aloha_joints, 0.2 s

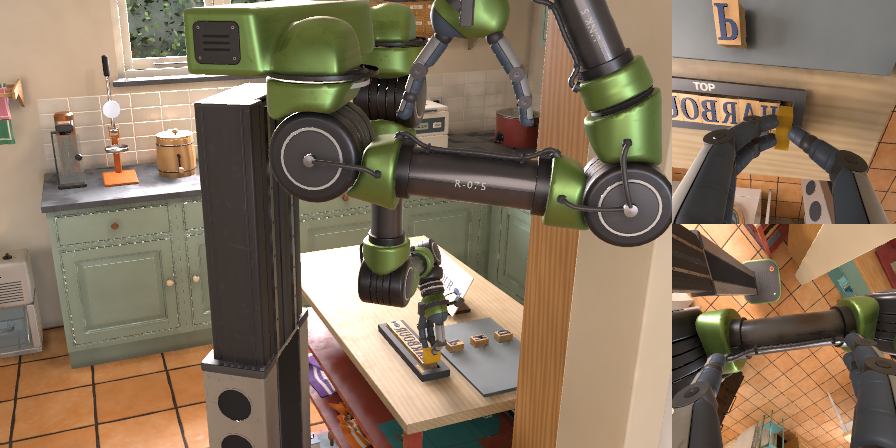R joints -1 78 129 -1 113 1, 263 -215 1634, 0 0 -100, 100 0 0, 126, tips 0 -75 146, 12 74 147, -12 74 147. L joints 86 -7 91 26 -113 43, 145 496 898, -1 3 -100, 57 -82 -3, 9, tips 0 13 144, 12 -13 146, -12 -14 146. Torso joints 834. Base. Camera 342 -1084 1791, -26 91 -33, 96 27 -1
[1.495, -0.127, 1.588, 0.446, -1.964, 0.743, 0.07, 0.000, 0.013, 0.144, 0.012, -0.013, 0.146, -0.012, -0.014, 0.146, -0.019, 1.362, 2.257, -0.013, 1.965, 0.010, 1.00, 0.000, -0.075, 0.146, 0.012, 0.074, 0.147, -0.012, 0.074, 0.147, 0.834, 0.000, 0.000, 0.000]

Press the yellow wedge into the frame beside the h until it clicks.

[1.477, -0.140, 1.593, 0.442, -1.934, 0.772, 0.00, 0.000, -0.013, 0.129, 0.012, 0.010, 0.134, -0.012, 0.009, 0.134, -0.019, 1.362, 2.257, -0.013, 1.965, 0.010, 1.00, 0.000, -0.075, 0.146, 0.012, 0.074, 0.147, -0.012, 0.074, 0.147, 0.834, 0.000, 0.000, 0.000]
